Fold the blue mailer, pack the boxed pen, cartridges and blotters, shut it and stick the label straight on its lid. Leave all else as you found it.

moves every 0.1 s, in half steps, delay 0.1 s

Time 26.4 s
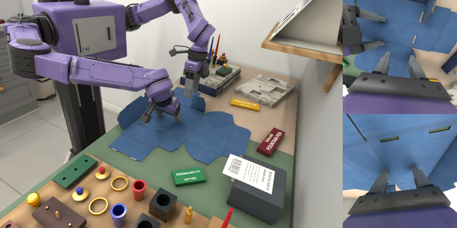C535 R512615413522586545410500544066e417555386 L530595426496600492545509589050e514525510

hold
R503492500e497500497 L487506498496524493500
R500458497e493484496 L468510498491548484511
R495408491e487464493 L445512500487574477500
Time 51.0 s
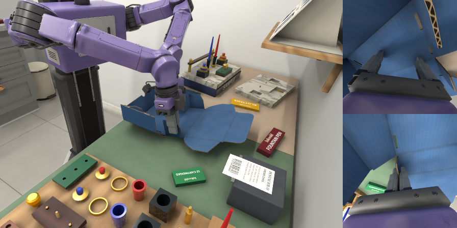C535 R515608386524596487546500589008e421534393 L513615425508596474596500529087e519530516

R447500528496498490500e441468478 L507526499500496500500
R451512527495498491500e450478482
R457524524496498493500
R467534520496498496500
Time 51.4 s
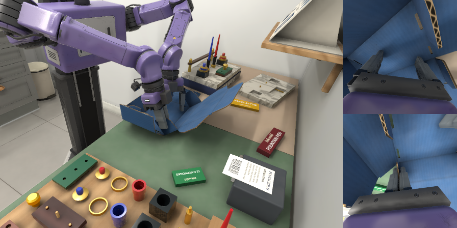C535 R507607390532593484547500588008e412528389 L512615425508596474596500528087e519530516

R477542513
R487544507
hold
hold
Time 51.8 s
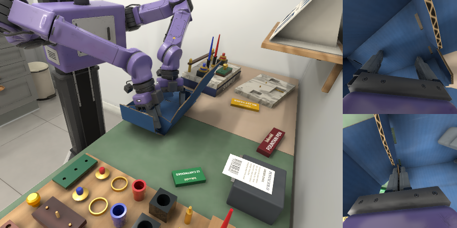C535 R502610393535592481547500588007e408526388 L512615425508596473596500528087e520530516

hold
hold
hold
hold
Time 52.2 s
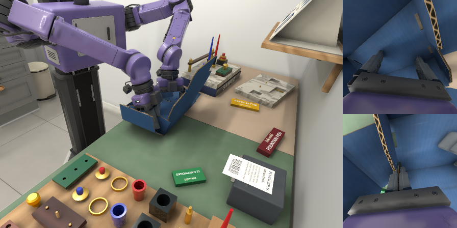C535 R501611393535592482546500589007e408527388 L512615425508596473596500528087e520530516

L507500499
L507468502e497482511
L504426513e496462531
L496386528e496446554
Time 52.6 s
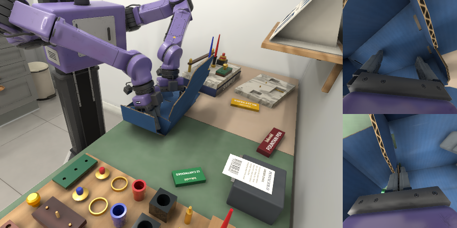C535 R502612393535592482546500589007e409527388 L513613425508596474596500530088e519530516

L484386562503504500500
L479404583506514500500
L490440580516538499500
L507470562523564498506
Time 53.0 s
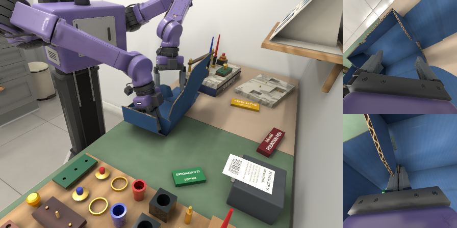C535 R503612393535592482546500589007e409527388 L511595435507596475597499526088e519521527

L518492543531584498500e517526509
L523502533534592498500e516532491
L522504529533590497500e512530481
R499514499501500501500 L519504526528578498500
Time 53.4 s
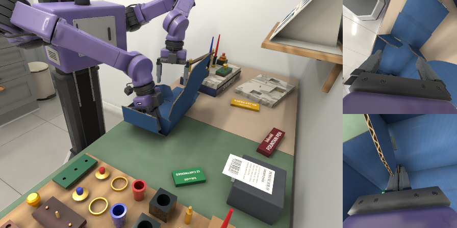C535 R503612393534592482546500589007e409527388 L513593443501599489598497480094e521523532

L514502517518552499500
L507502507510528499500
L504502502
L501502499
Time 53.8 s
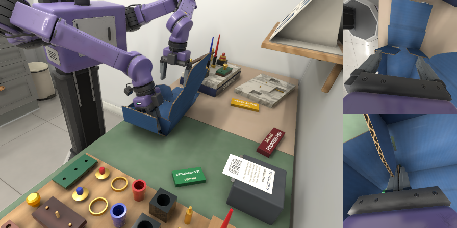C535 R502612393535592482546500589007e409527388 L515593446500600499588500452094e522526529

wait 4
L499500499
hold
hold
hold
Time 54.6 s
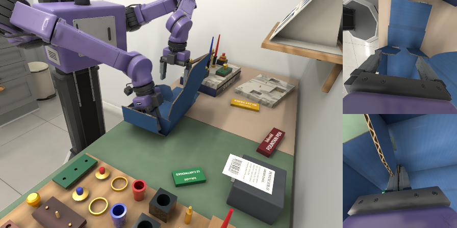C535 R502612393535592482546500589007e409527388 L515593446500600499587499451094e522525529

hold
L500516497500496500500
L500530494501494501500
L502544493501494501500
L507546490501494501500
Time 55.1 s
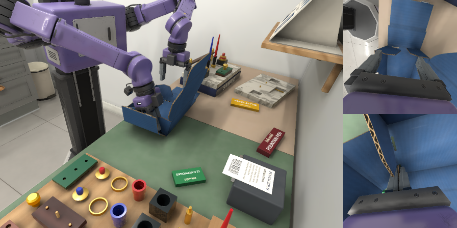C535 R502612393535592482546500589007e409527388 L514595446500600499588500453094e522526529

L516538488
R501514499 L523526487
L524526488e505520490
L523528489e506520492
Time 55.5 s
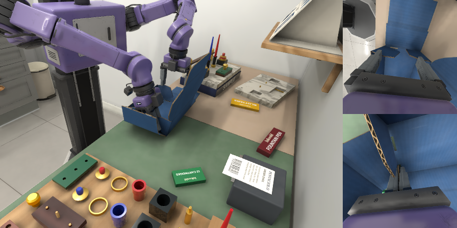C535 R502612393535592482546500589007e409527388 L516599444499600500589501455094e522528526

L522528491
L519530493500500497496
L513530496
L507528499501500501494
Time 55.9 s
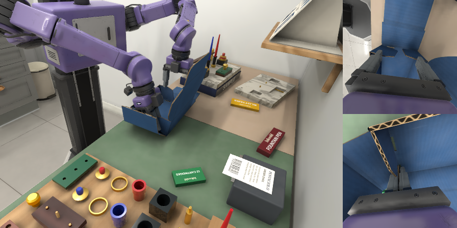C535 R502613393535592482546500589007e409527388 L518600443500600499589500455088e523529525

R503510500 L504528499
R503506500501500501505 L500526500503500503493
R501498504 L499528499
R497484506501500501507 L497526500503500503493
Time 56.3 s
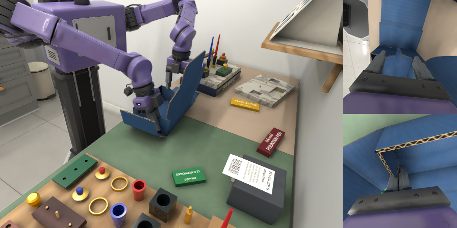C535 R502613393535592482546500589010e409527388 L519600443501600499590498456073e523529525

R488456511e479478501
R478432515e465468500
R474422513e458464502
R476430512e462466503
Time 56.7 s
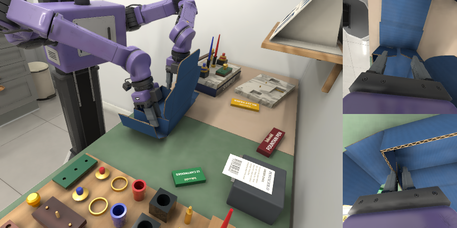C535 R500607395535592482546500589017e406524388 L519601443501600499590498456065e522529525

R484454507e476478504
hold
hold
R503502497
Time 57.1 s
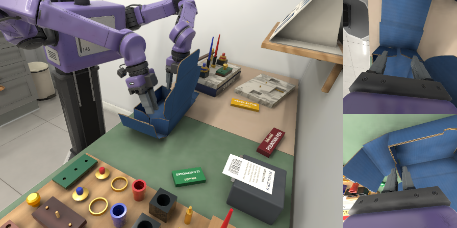C535 R497598397535592482546500589017e401520388 L519601443501600499590499456065e522529525

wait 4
R503502497
hold
hold
R498478489
R489452474501500501500 L500524500
R479428451507498502500
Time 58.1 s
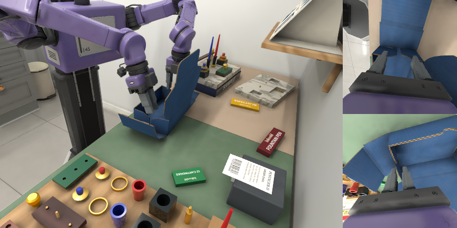C535 R497597397534592482546500589017e401519389 L519601443501600499590499456065e522529525

R470426430515496505500e440512477
R465450407532490508500e442540464
R459482393545486513491e459562459
R460512387553486513500e481570463
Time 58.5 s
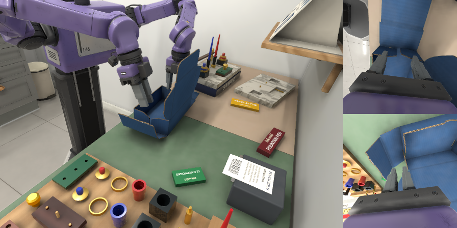C535 R492585388533594490544494590017e392520386 L519601443501600499590499456065e522529525

R464530394551486513491
R477556429535490508500
R493576466520494503500
R507574504
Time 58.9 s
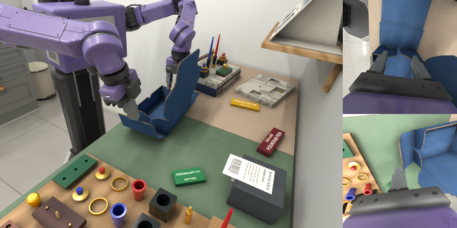C535 R485588371526595519538472588000e390531380 L519601443501600499590499456065e522529525

R516554526504500499500
R526524542506500497500
R528504548510498496510
R530492552517498492508e509512497
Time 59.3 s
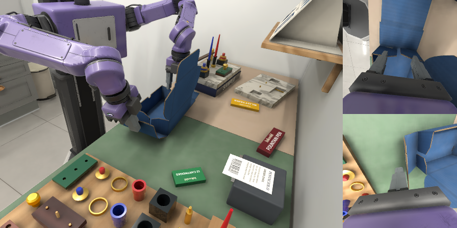C535 R486598373526594523537468587000e392534379 L519601443501600499590499456065e522529525

R530488552526496489521
R531500553530496485500
R530508552530496485540
R530520552524496488522
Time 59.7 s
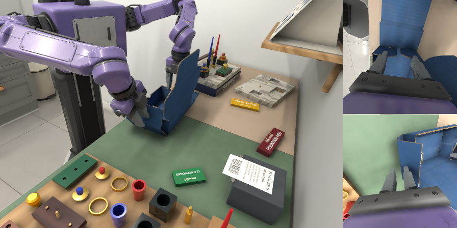C535 R491596382530589535534456583027e393537379 L519601443501600499590499456065e522529525

R530526552517496492511
R530528552506498497500
R531530548489502502500
R530540538461506514500e540460522
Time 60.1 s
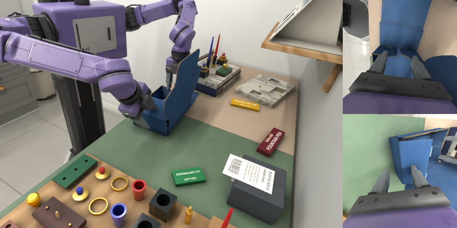C535 R495599391535582545529445578059e395540379 L519601443501600499590499456065e522529525

R526548525434512521492e561434539
R520552503417516520500
R515548486408520510472
R512530469411518485500e543404566
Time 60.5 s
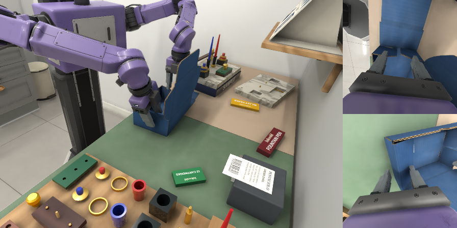C535 R499606397528594517538472589051e403532384 L519601443501600499590499456065e522529525

R514512462421510459495e522406567
R514502462434500444500e504428551
R512498466447492443500e496462525
R509498478467492459500e494490505
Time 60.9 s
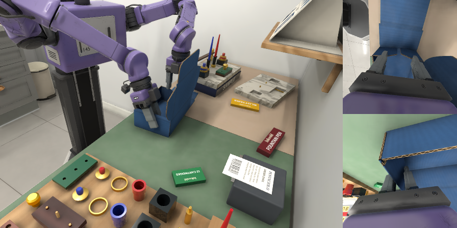C535 R501609393543586471544509589026e409517394 L519601443501600498590499456065e522530525

R506500486482496478500
hold
R505502490 L501524501
hold
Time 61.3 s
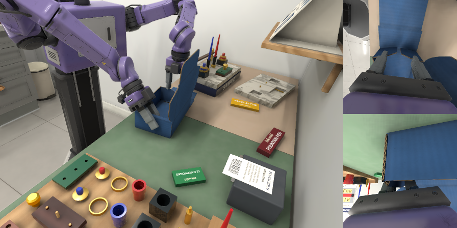C535 R502608391558572462542513590026e408515395 L518601443501600499590499456066e522530525

hold
hold
R509512483499498499500
R513520479499494499497
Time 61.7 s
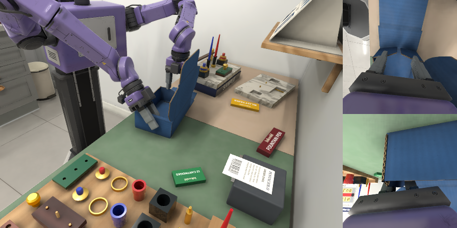C535 R502608391558572462542514590025e408515395 L518601443501600499590499456066e522529525

R519530474500492500500
R519532471499492501500
R515530475499494501497
hold
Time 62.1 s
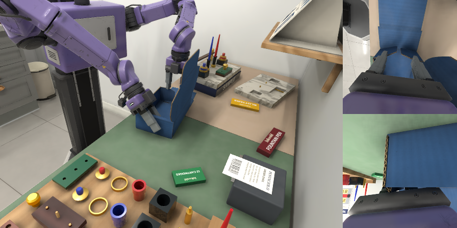C535 R504610390560571464539513591023e409517394 L518601443501600498590499456066e522530525

hold
R508524482499500499497
R508518482
R509510483
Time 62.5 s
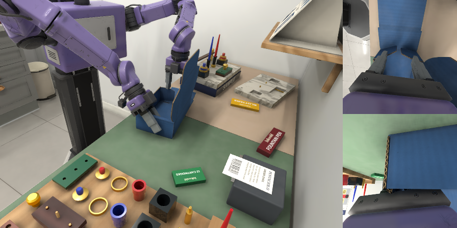C535 R504610389560572465537514592020e409517394 L518601443501600498590498456067e523530525

R509504483
R509498483
hold
R508500485
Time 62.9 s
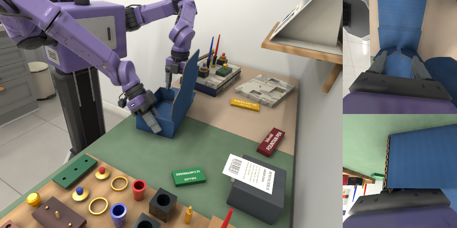C535 R504610389559572465537514592020e409517394 L518601443501600499590499456066e522530525

R505510487
R505522487
R505532487
R505542487
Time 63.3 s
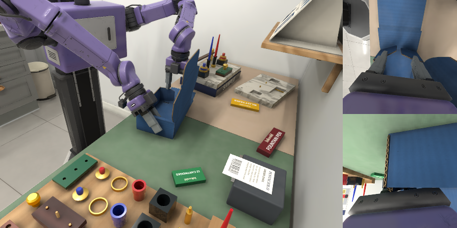C535 R504610389560572465537513592020e409517394 L518601443501600498590499456066e522529525

R503542489
R503540489500500500496
R503538489499500499509
R505534487
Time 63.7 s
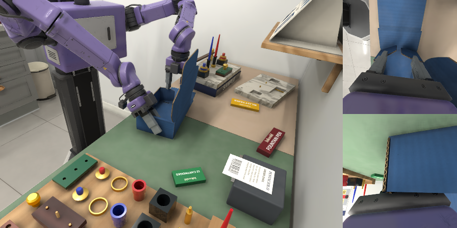C535 R504611389559573465537514592021e410517394 L518601443501600498590499456065e523530525

hold
hold
hold
hold
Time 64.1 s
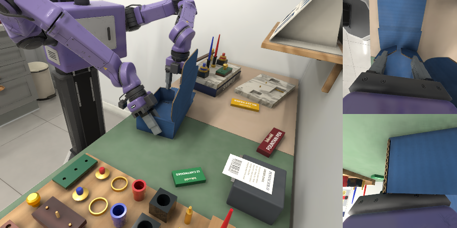C535 R504612389558573465537514592021e410517395 L518601443501600499590499456065e523530525

hold
R515514486499494493500 L503518497
R519496485503492494515 L503510497504500502509
R516472491511492503500 L503490497
R507448496519498512500e480458519 L503470497
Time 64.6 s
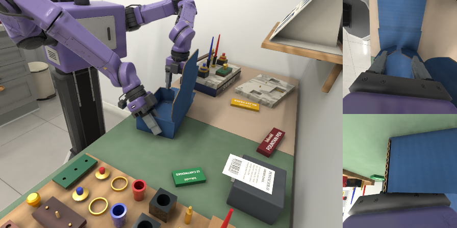C535 R504611388559574467536513593026e410517395 L518600443500600499590499456074e522530525

R494428511526502522510e466466507 L504452499
R481422526530504535500e465490486 L499440501
R472426535533502546500 L497442503
R479442556532498549505 L499454499
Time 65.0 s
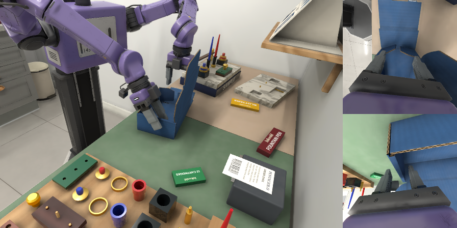C535 R504602389550583476535506593046e406512396 L519594443500600500590500456074e521526525

R500470593526498542500
R515514612516498532509
R518570595e574518532 L501498504
R511604556503500509500e562536513
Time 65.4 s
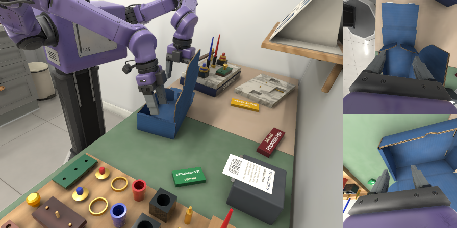C535 R503596401528596490534500594060e410512399 L518589442500600501590500456074e520524526

R504610521
R500590503 L499502496
R499564501
R499542501 L503502503499490501500
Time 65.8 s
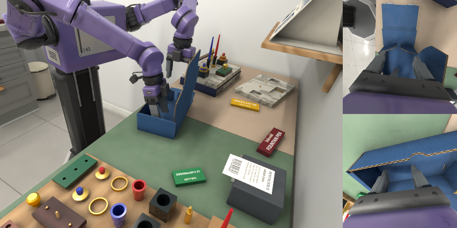C535 R504612408524597491534500594060e419517401 L519589443500600500590500456074e520523526

R500522503 L514504509499468501500e503502509
R507516493 L525506512497444503500e502498514
R523516475 L535510514498424504500e499492517
R540516454 L541510514500412506500e498488518
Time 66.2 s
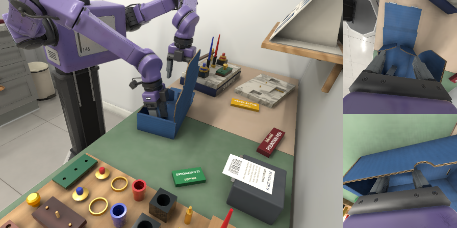C535 R504616408525596491534500594060e421519401 L520589444499600499595500469074e520523527

R556516437 L543510514498408507500
R560516430 L543512514498406507494
R559516428 L543512514498406504500
R547518442 L543510514500406506500e494486517
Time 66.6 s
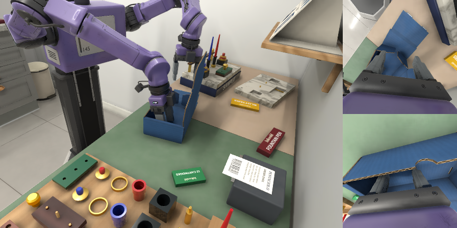C535 R511615400524597491534500594060e424525399 L526590447497600497598504520068e520521530

R528524465 L545510516500406506500e494488517
R510526485 L543512517500406506492e495488515
R503526494 L543512517498406504500e492484515
L541526517498414504500e495490513
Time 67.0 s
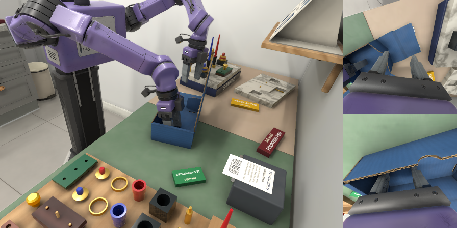C535 R517616394524597491534500594060e427530399 L533591450496600494573507568060e519519533

L538556517498430504500e504504510
L529580519500452503500e511516506
L522590518500474503500
L514576512
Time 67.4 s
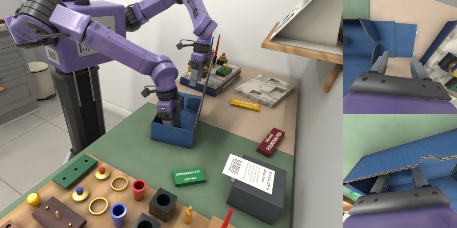C535 R517616394524597491534500594060e427530399 L538598453497600492538509592060e519518534

L508548506
hold
L503508497
hold
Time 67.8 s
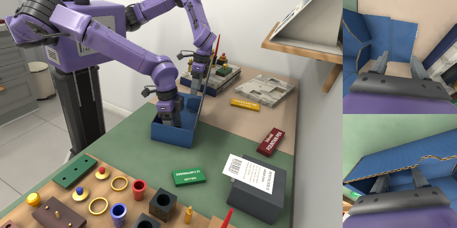C535 R517616394524597491534500594060e427530399 L540607456497600492534509594060e521521535

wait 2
L504504496
L506506495
L507506493
hold
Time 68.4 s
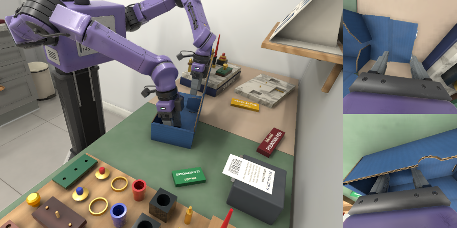C535 R517616394524597491534500594060e427530399 L540607456497600492534509594060e521521534

hold
hold
L490504510500492500500
L480508522500486500500
L474524525503486500500
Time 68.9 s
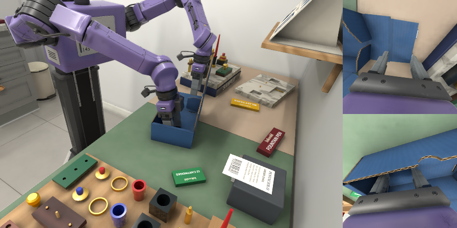C535 R517616394524597491534500594060e427530399 L539608456497600491533509594060e521521534

L481542518503488500500e501502507
L489554505
L497552497
L500536489
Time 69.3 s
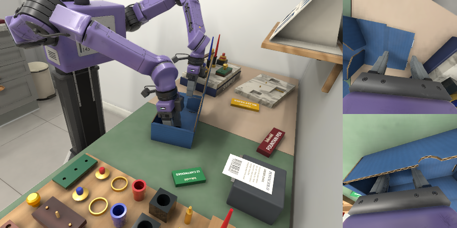C535 R517616394525597491534500594060e427530399 L535613459498600492526508596060e520520536

L501520483
L499508479
L498506474503500500500
L499502479514500498500
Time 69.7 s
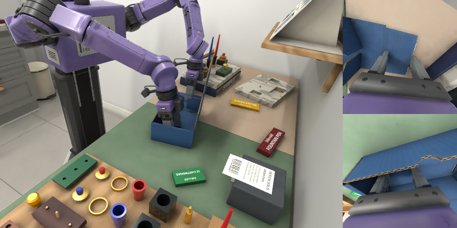C535 R517616394525597491534500594060e427530399 L535616458498600493526508596060e521522533

L499492479523500495500
L498478477520500495500
L497464473
L497452470493500501500e495486510
